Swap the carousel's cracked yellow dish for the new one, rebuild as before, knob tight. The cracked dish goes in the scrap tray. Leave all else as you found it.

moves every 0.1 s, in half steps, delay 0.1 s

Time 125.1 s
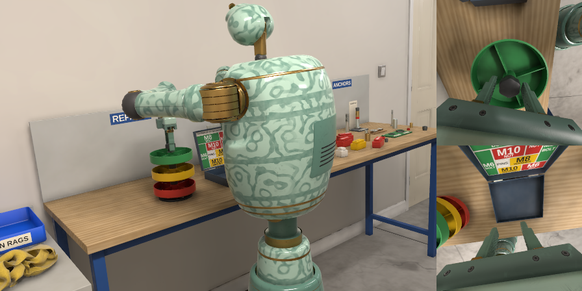C512 R506572683500600500577500563047e574515705 L448582645500600500539500408052e433529573

L500500500499378499500
L500498500499380499500
L501498499500380500500
L501498499500380500500
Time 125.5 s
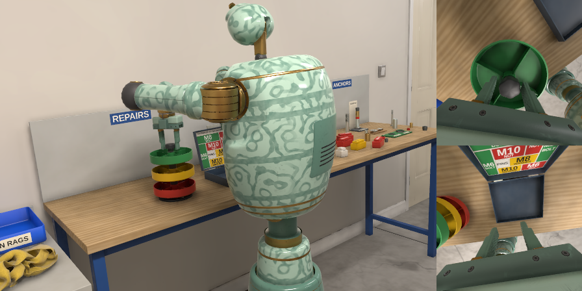C512 R506573683500600500577500563047e574515705 L448582645501600500596499473052e434522573

L501498499500378500500
L500498500500378500500
L500500500500386500460
L501498499500428500460
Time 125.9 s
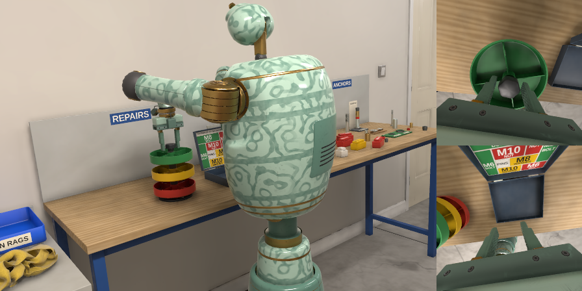C512 R506572683500600500577500563047e574515705 L448583645500600500582500557051e435514574

L501498499500478500460
L501498499500544500500
L501498499500596500500
L501498499500618500500
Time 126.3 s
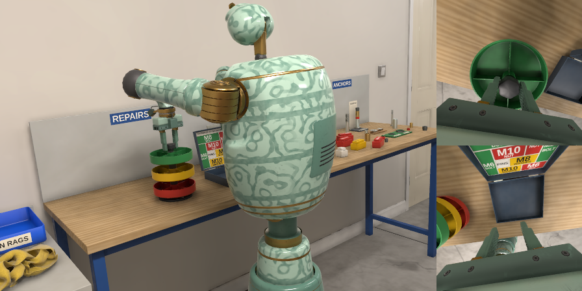C512 R506573683500600500577500563047e574515705 L448583645500600500583500556040e435513574

L501498499500622500500
L500498497500622500500
L500498497500622500500
L499498499500622500500
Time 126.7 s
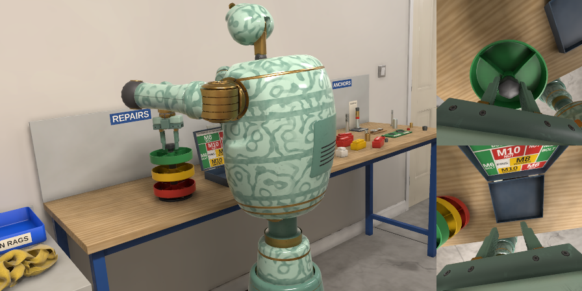C512 R506572683500600500577500563047e574515705 L448583645500600500596500471040e434521573

L499498499500622500500
L499498499500622500500
L499498499500624500500
L497498500500622500500
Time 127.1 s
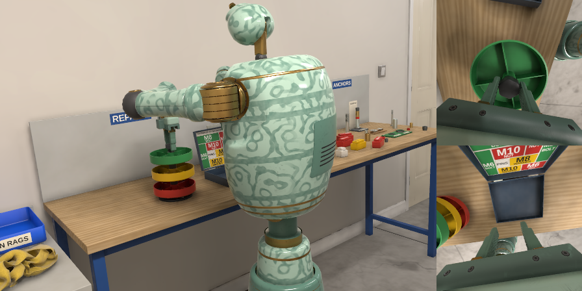C512 R506572683500600500577500563047e574515705 L448582645500600500537500407040e433529573

L497498500500622500500
L497498500500622500500
L496498501500622500500
L496498501500622500500
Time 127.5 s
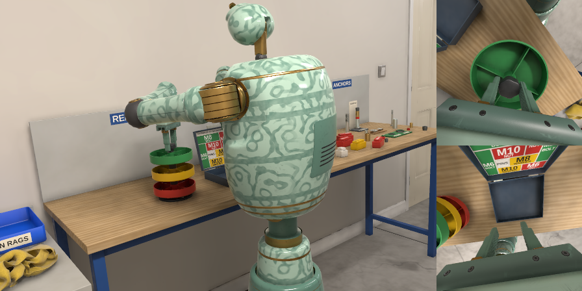C512 R506572682500600500577500563047e574515705 L448582644501600500450500414040e434536573

L497498503501622501500
L497498503503622500500
L497498503503622500500
L497498503501622499500
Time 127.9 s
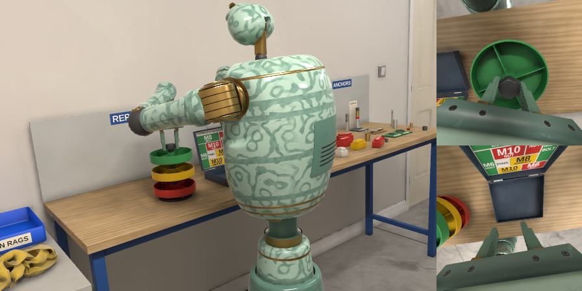C512 R506572682500600500577500563047e574515705 L448582644501600500403500474040e436542574

L498498504501622499500
L500498503501622499500
L500498503501614499500e520536509
L500498503501574499500
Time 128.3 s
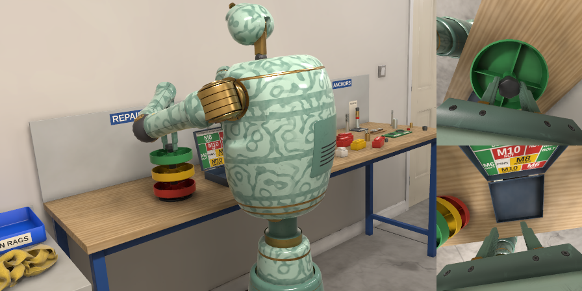C512 R506572682500600500577500563047e574515705 L448582644500600500426500567040e439549575

L500498503501528499500
hold
hold
L500500500500500500500
hold
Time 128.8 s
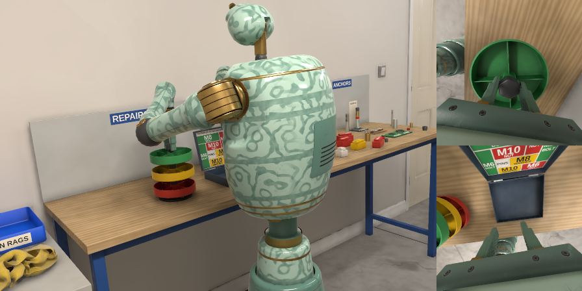C512 R506572682500600500577500563047e574515705 L448582644500600500443500582040e441552576

hold
hold
L500500500500500500500
hold
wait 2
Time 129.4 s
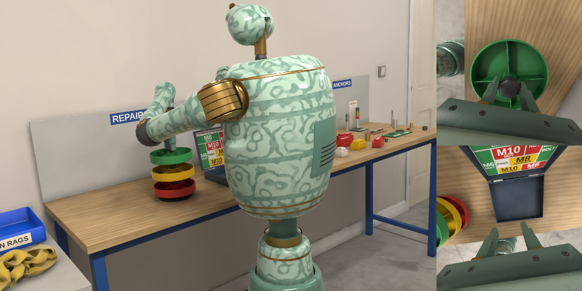C512 R506572683500600500577500563047e574515705 L448582644500600500444500583040e441552576

L500500500500498500512
L501498501500496500500
L501498501500488500500
L504498502500448500500
L503498500500404500500
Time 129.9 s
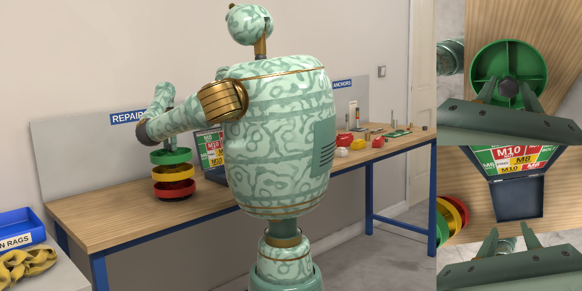C512 R506573683500600500577500563047e574515705 L448582645500600500441500581052e440552576

L501498499500382500500
L500500500500378500500e486470494
L500500500501378499500
L501498499501378499500
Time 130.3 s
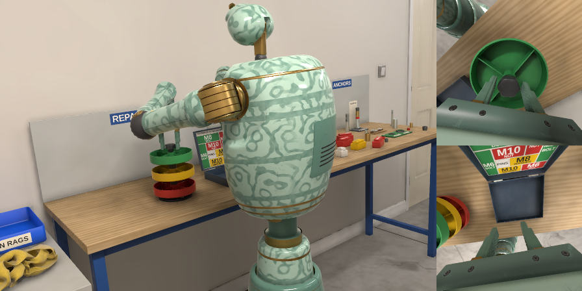C512 R506572683500600500577500563047e574515705 L448582645500600500401500515052e437545575

L501498499500378500500
L501498499500378500500
L501498499500378500500
L501498499500378500500
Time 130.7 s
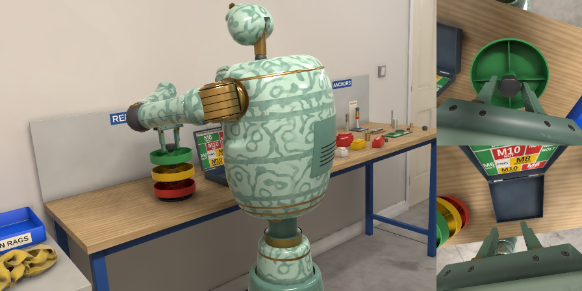C512 R506572683500600500577500563047e574515705 L448582645500600500426500432052e434538574

L500498500500378500500e496472498
L500500500500378500500
L500500500499378499500
L500498497500378500500
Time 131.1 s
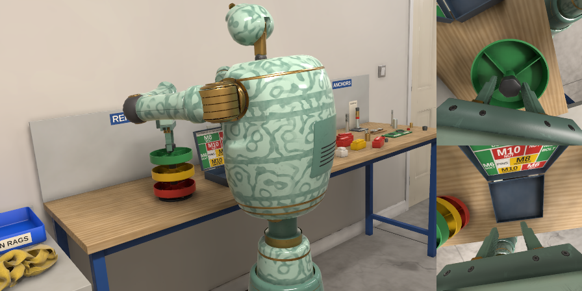C512 R506573683500600500577500563047e574515705 L448582645500600500496500400052e433531573

L501498499500378500500
L501498499500380500500
L501498499500378500500
L501498499500378500500
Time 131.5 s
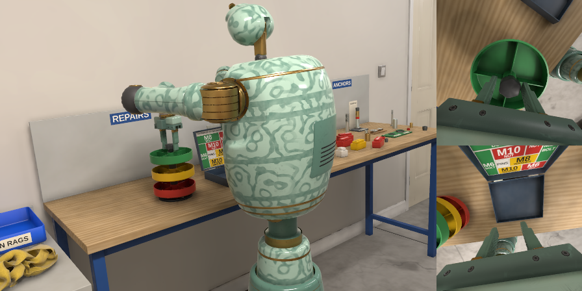C512 R506572682500600500577500563047e574515705 L448583645500600500582500443052e433524573

L500498500500378500500
L500498500500378500500
L500500500500380500500
L501500499500388500500
